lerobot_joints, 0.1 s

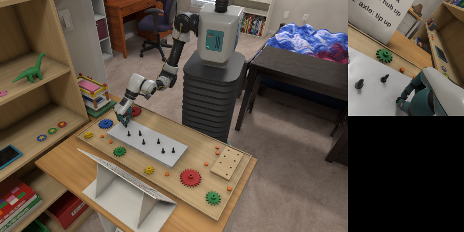R joints 13 12 107 -4 -81 23, 497 -330 62, 3 -2 -100, 92 -38 4, 0, tips 15 36 124, 17 53 126, 6 45 63, -10 43 56, -22 42 51. Torso joints 330. Base. Camera 1252 231 886, -71 -27 -65, -37 93 1
{"j1.pos": 12.7, "j2.pos": 12.1, "j3.pos": 107.4, "j4.pos": -3.8, "j5.pos": -81.2, "j6.pos": 23.5, "grip.pos": 0, "thumb_x.pos": 15.4, "thumb_y.pos": 35.8, "thumb_z.pos": 124.0, "index_x.pos": 16.7, "index_y.pos": 53.5, "index_z.pos": 125.8, "middle_x.pos": 6.2, "middle_y.pos": 45.0, "middle_z.pos": 62.6, "ring_x.pos": -9.9, "ring_y.pos": 43.1, "ring_z.pos": 55.5, "little_x.pos": -21.8, "little_y.pos": 41.6, "little_z.pos": 50.9, "t1.pos": 330.0, "forward.pos": 0.0, "left.pos": 0.0, "turn_left.pos": 0.0}

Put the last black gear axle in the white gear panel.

{"j1.pos": 12.5, "j2.pos": 11.9, "j3.pos": 107.3, "j4.pos": -4.0, "j5.pos": -80.9, "j6.pos": 23.5, "grip.pos": 0, "thumb_x.pos": 17.3, "thumb_y.pos": 47.5, "thumb_z.pos": 120.1, "index_x.pos": 18.4, "index_y.pos": 42.3, "index_z.pos": 121.6, "middle_x.pos": 6.1, "middle_y.pos": 44.9, "middle_z.pos": 62.4, "ring_x.pos": -10.0, "ring_y.pos": 43.3, "ring_z.pos": 55.1, "little_x.pos": -21.1, "little_y.pos": 41.0, "little_z.pos": 51.0, "t1.pos": 330.0, "forward.pos": -0.1, "left.pos": 0.0, "turn_left.pos": 0.0}
